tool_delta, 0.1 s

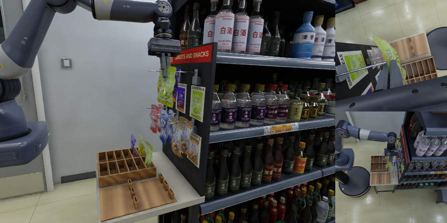R -5 12 652, 10 96 -27, -93 0 -37, 2. Camera 1203, 1 22 98, 100 -3 0

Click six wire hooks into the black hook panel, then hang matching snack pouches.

R499495502500500500498
